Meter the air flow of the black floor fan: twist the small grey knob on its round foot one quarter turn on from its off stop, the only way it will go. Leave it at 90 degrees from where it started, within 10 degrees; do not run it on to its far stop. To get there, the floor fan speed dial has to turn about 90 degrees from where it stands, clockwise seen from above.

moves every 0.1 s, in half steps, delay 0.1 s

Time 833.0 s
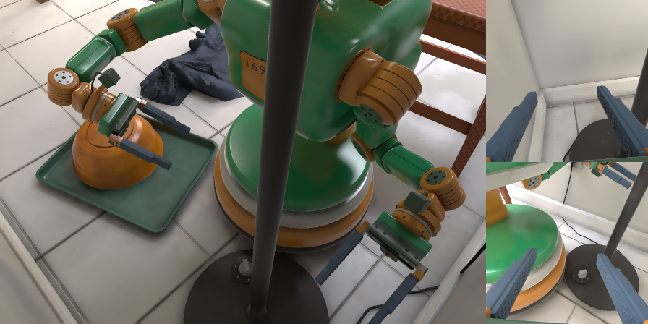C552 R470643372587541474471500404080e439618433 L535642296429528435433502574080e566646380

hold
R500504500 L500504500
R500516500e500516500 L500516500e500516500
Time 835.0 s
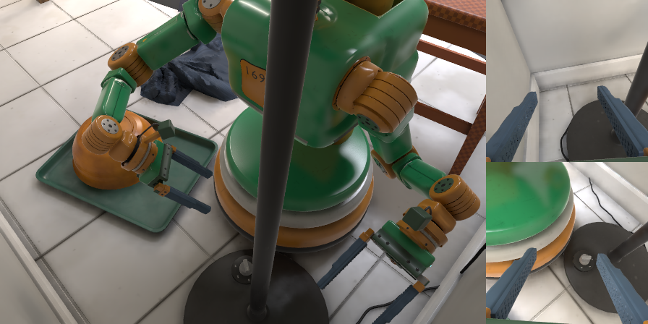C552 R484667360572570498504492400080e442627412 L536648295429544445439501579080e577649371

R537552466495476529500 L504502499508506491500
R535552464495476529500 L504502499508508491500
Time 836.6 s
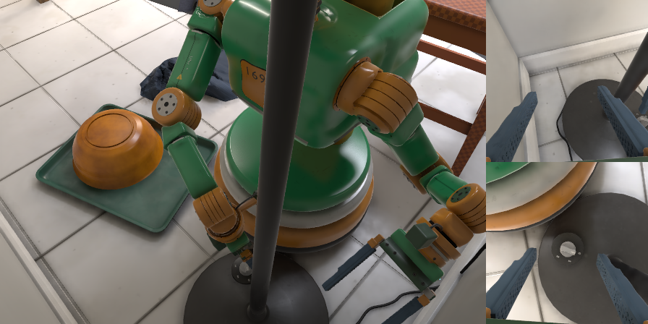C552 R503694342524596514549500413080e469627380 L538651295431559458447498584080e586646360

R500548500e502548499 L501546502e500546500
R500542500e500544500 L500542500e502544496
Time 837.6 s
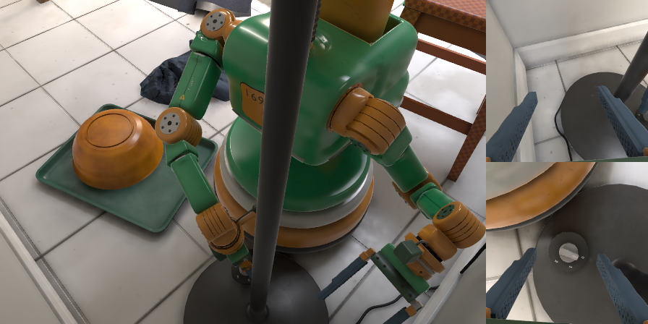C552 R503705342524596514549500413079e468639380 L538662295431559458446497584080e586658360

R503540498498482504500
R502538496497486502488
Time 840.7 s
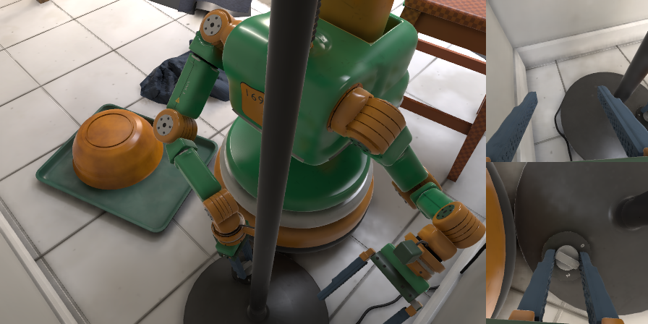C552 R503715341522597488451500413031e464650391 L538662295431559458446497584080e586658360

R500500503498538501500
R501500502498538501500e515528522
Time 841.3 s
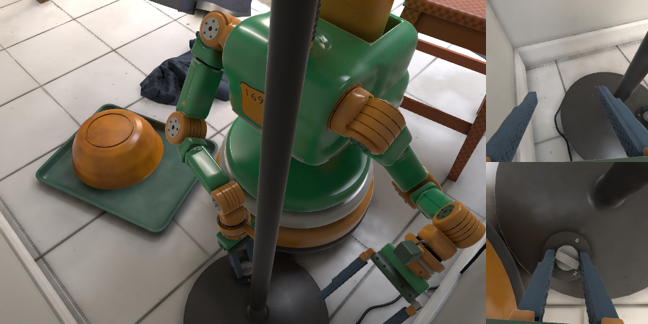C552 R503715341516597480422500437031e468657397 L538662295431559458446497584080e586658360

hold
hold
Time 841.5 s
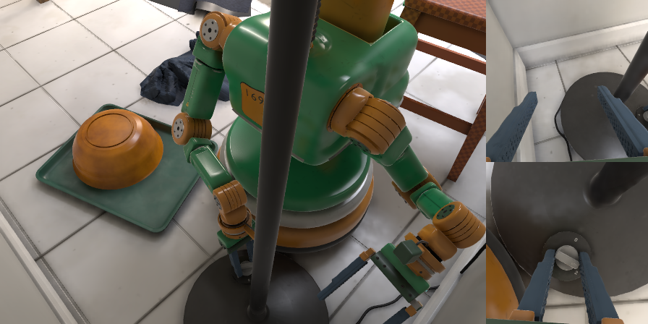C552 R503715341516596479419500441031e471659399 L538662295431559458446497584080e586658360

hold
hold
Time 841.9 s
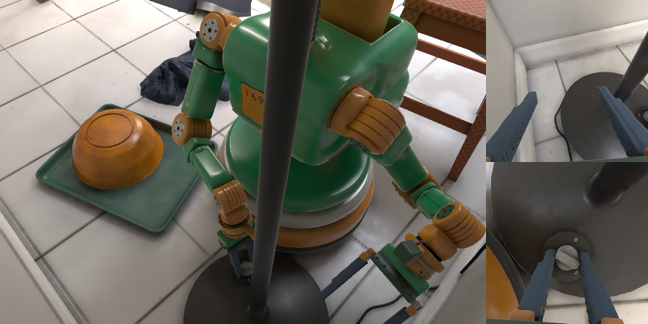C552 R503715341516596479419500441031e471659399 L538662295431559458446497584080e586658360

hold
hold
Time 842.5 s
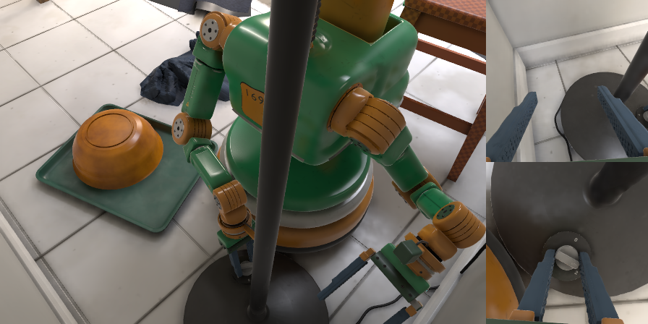C552 R503715341516596479419500441031e471659399 L538662295431559458446497584080e586658360

hold
hold
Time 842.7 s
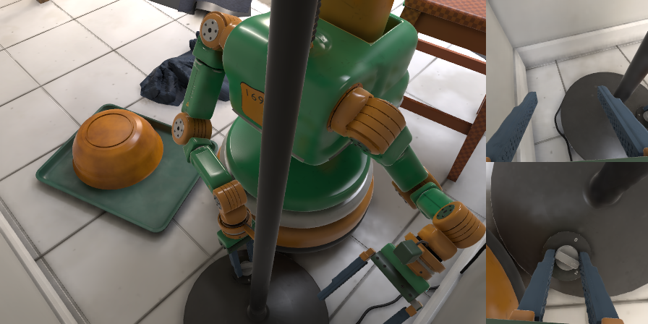C552 R503715341516596479419500441031e471659399 L538662295431559458446497584080e586658360

hold
hold
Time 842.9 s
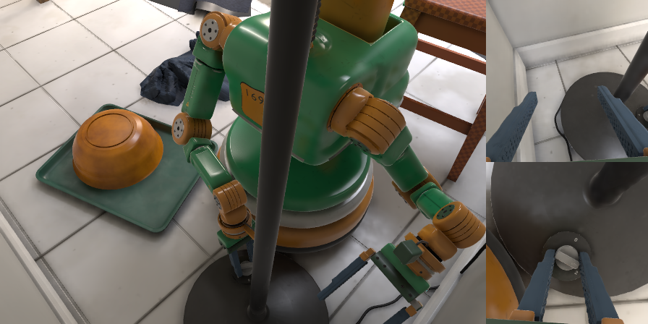C552 R503715341516596479419500441031e471659399 L538662295431559458446497584080e586658360

hold
hold
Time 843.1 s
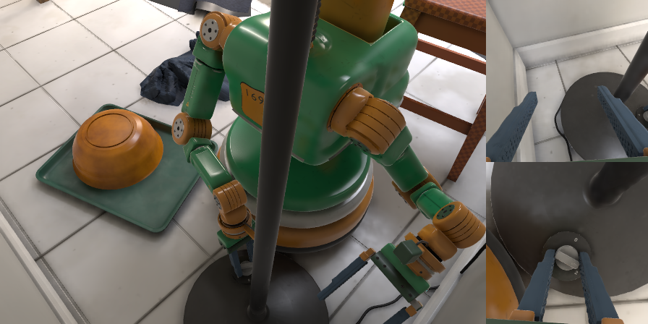C552 R503715341516596479419500441031e471659399 L538662295431559458446497584080e586658360

hold
hold
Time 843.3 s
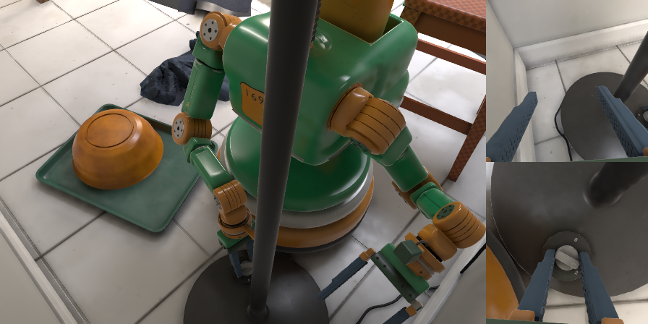C552 R503715341516596479419500441031e471659399 L538662295431559458446497584080e586658360

hold
hold
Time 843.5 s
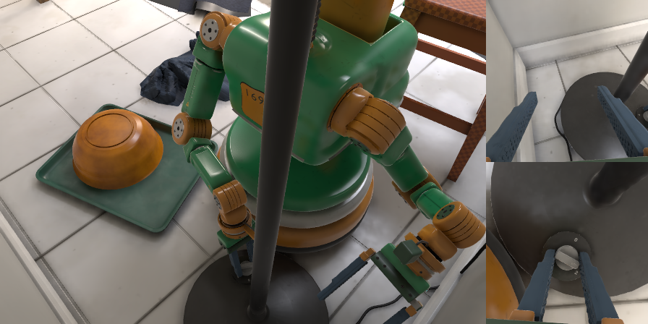C552 R503715341516596479419500441031e471659399 L538662295431559458446497584080e586658360

hold
hold
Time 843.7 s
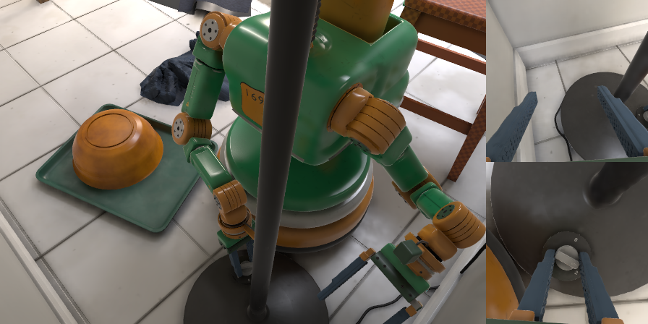C552 R503715341516596479419500441031e471659399 L538662295431559458446497584080e586658360

hold
hold
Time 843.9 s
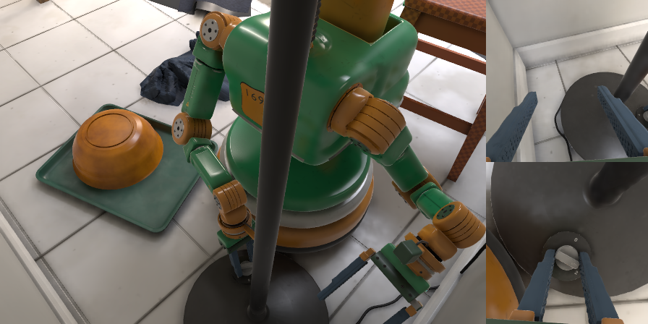C552 R503715341516596479419500441031e471659399 L538662295431559458446497584080e586658360

hold
R502502503501498502515
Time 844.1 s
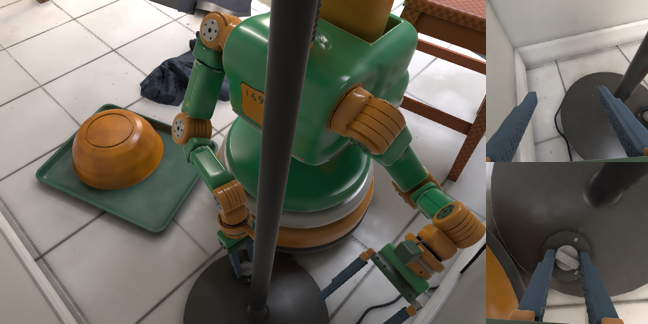C552 R503715341516596479419500441031e471659399 L538662295431559458446497584080e586658360

hold
R501500502
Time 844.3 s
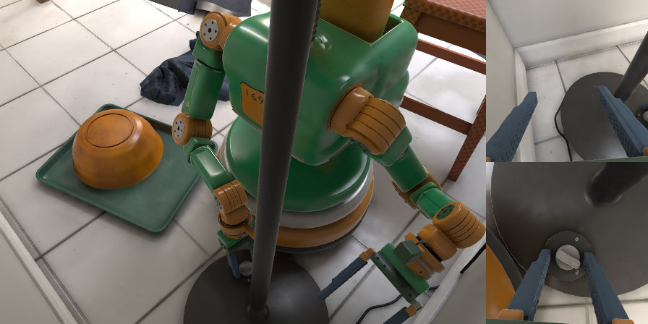C552 R503716341515597479420500441046e471659399 L538662295431559458446497584080e586658360

hold
R498494501500500500512
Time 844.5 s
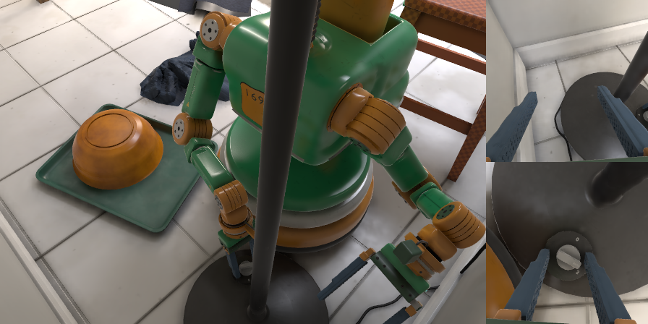C552 R503716341515597479420500440046e471659399 L538662295431559458446497584080e586658360

R498476501e502502503
R495454504500500500514e502502503
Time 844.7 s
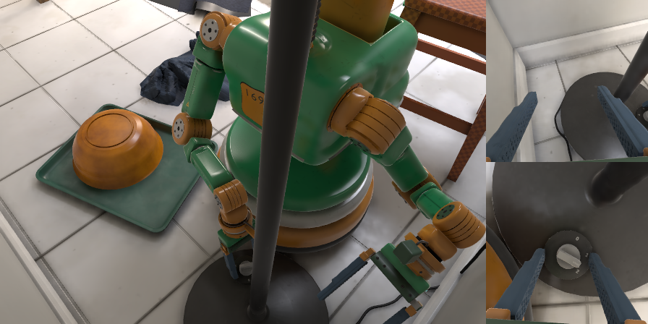C552 R503715341515597479420500440058e471659399 L538662295431559458446497584080e586658360

R488430507e497498500
R481412508500500500508e491492492
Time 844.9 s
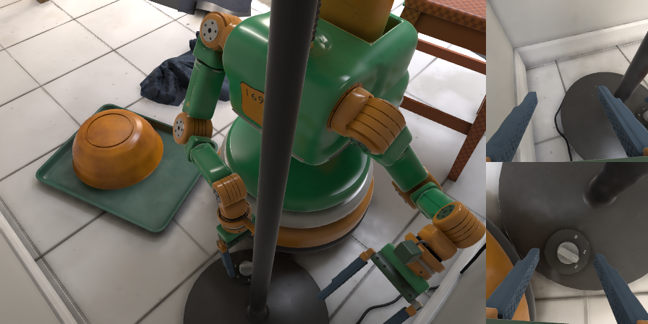C552 R502709342515597479420500440072e472659399 L538662295431559458446497584080e586658360

R478406507e493488485
R479420506e498488481
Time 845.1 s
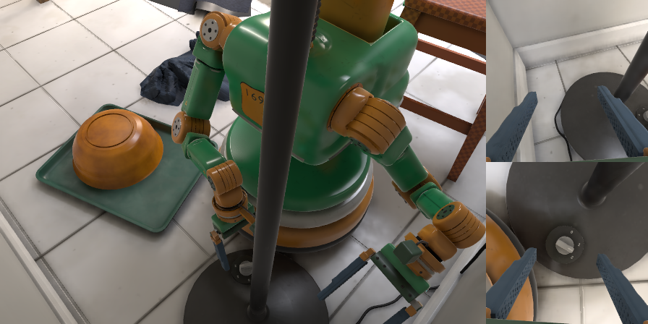C552 R500699343515596479420500441080e471659399 L538662295431559458446497584080e586658360

R488454504
hold
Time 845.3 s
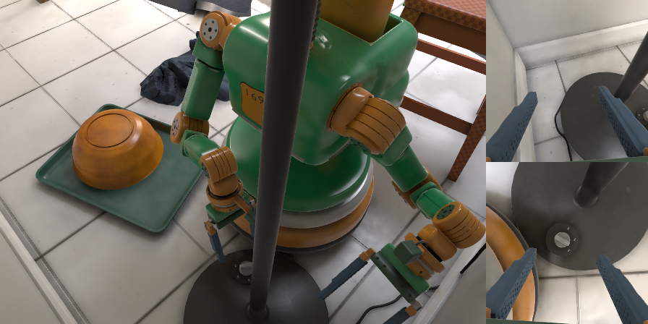C552 R498692343516596479420500441080e470658397 L538662295431559458446497584080e586658360

hold
hold
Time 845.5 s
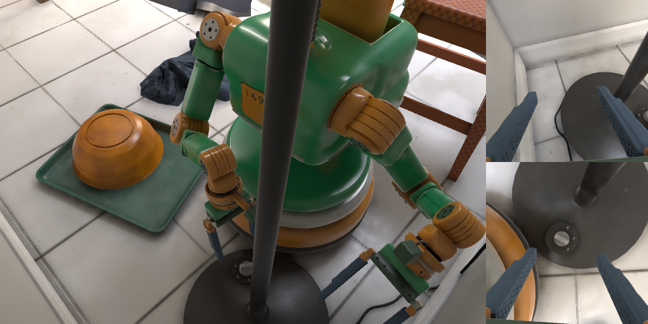C552 R498691343515597479420500441080e470657396 L538662295431559458446497584080e586658360

R500500500
hold
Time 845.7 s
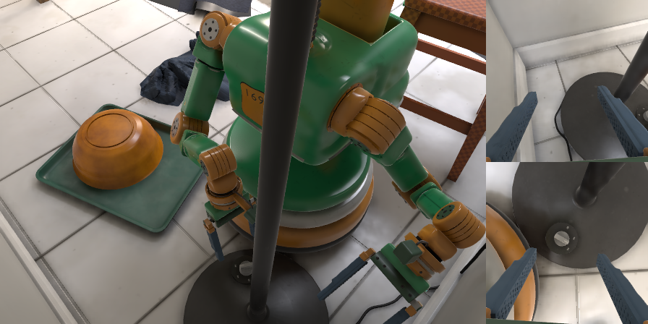C552 R498691343515597479420500441080e470657396 L538662295431559458446497584080e586658360

hold
hold
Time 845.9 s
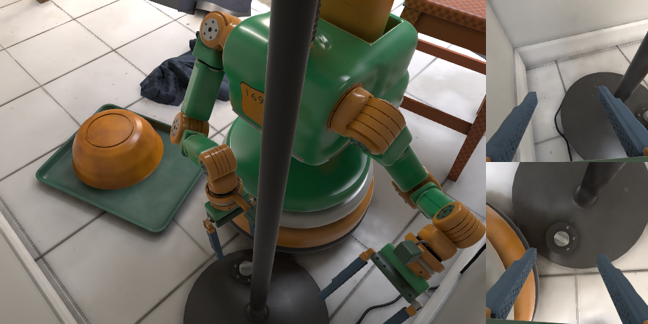C552 R498691343515597479420500441080e470657396 L538662295431559458446497584080e586658360

hold
hold
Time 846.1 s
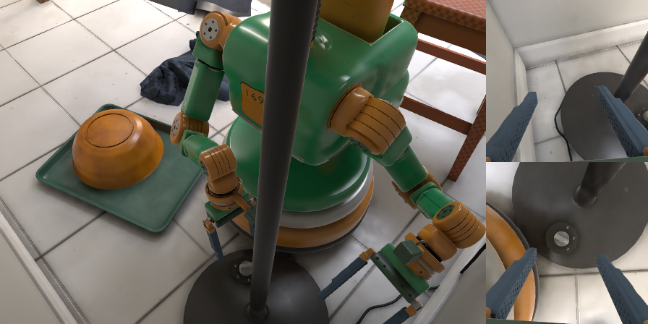C552 R498691343515597479420500441080e470657396 L538662295431559458446497584080e586658360

hold
hold
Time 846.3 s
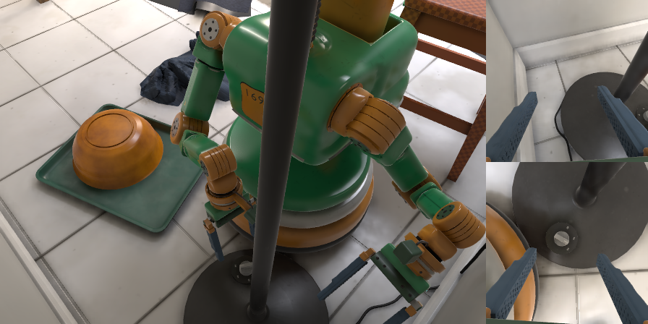C552 R498691343515597479420500441080e470657396 L538662295431559458446497584080e586658360

hold
hold
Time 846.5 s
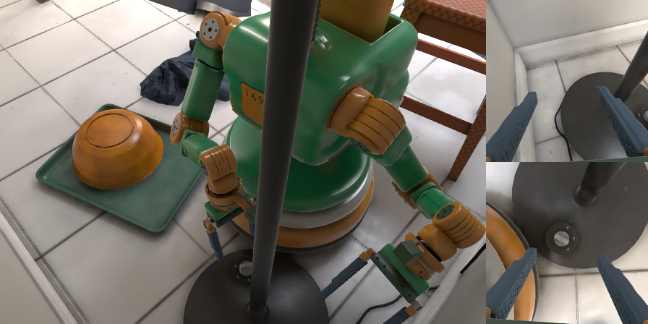C552 R498691343515597479420500441080e470657396 L538662295431559458446497584080e586658360

hold
hold
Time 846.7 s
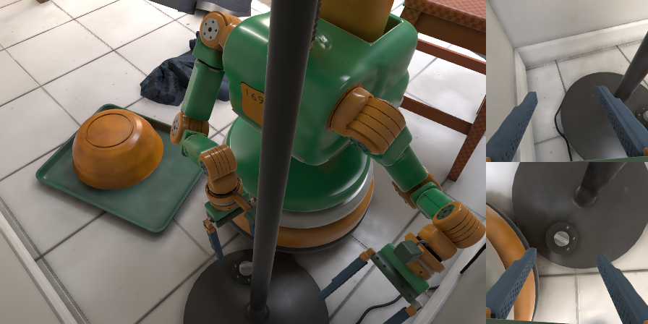C552 R498691343515597479420500441080e470657396 L538662295431559458446497584080e586658360

hold
hold
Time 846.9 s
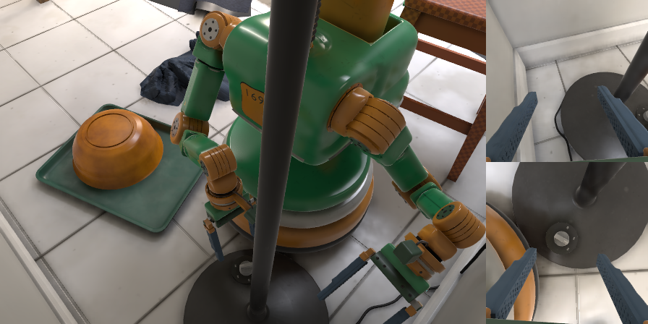C552 R498691343515597479420500441080e470657396 L538662295431559458446497584080e586658360

hold
hold
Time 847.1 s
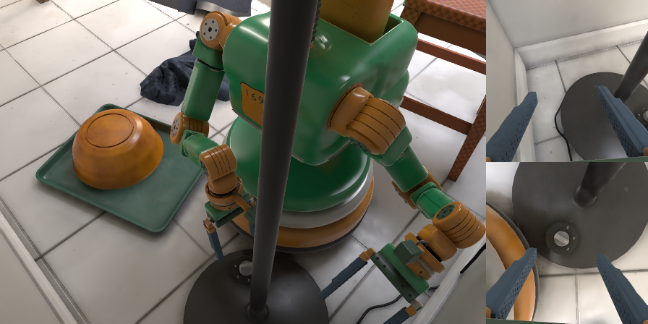C552 R498691343515597479420500441080e470657396 L538662295431559458446497584080e586658360

done
